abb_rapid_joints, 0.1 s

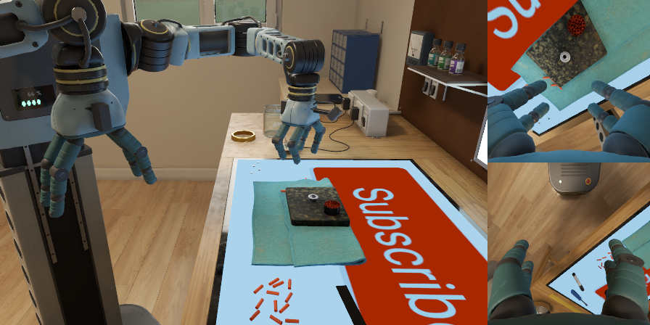R joints 94 28 -80 108 97 -100 -9, 403 -48 219, 0 0 -100, 0 100 0, 112, tips 19 -66 131, 19 66 131, -19 66 131, -19 -66 131. L joints 62 92 -64 116 -91 87 -58, 382 411 128, 0 0 -100, 14 -99 0, 57, tips 19 37 119, 19 -36 119, -19 -36 119, -19 36 119. Torso joints 673. Camera 877 -216 449, -68 62 -39, 68 73 -1
T_ROB_R: MoveAbsJ [94.0,27.9,-80.1,107.7,97.0,-100.2,-9.3], vmax, fine, tool0;
T_ROB_R: g_MoveTo 111.7;
T_ROB_R: Set_thumb [18.6,-65.9,131.2];
T_ROB_R: Set_index [18.6,65.7,131.2];
T_ROB_R: Set_middle [-18.6,65.7,131.2];
T_ROB_R: Set_ring [-18.6,-65.7,131.2];
T_ROB_L: MoveAbsJ [61.9,91.5,-64.5,116.0,-90.6,87.4,-57.6], vmax, fine, tool0;
T_ROB_L: g_MoveTo 57.2;
T_ROB_L: Set_thumb [18.6,37.1,119.1];
T_ROB_L: Set_index [18.6,-36.3,118.7];
T_ROB_L: Set_middle [-18.6,-36.3,118.9];
T_ROB_L: Set_ring [-18.6,36.5,118.6];
Set_torso [672.9];

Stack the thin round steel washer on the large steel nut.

Stop;
